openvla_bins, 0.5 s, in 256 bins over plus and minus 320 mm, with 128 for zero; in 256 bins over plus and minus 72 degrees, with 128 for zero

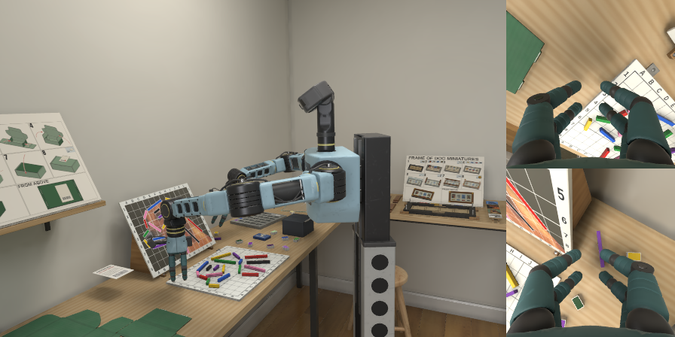R -162 240 1724, -40 91 6, -4 -9 100, 25, tips 19 -20 131, 19 21 131, -19 20 131, -19 -21 131. L -243 345 1242, 4 99 15, -20 -14 97, 25, tips 19 21 131, 19 -21 131, -19 -21 131, -19 21 131. Base. Camera 585, -4 -99 -15

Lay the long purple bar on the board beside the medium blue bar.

125 144 134 130 122 129 57 128 128 128 128 128 128 128 128 128 128 128 128 128 128 128 128 128 128 58 128 128 128 128 128 128 128 128 128 128 128 128 128 128 128
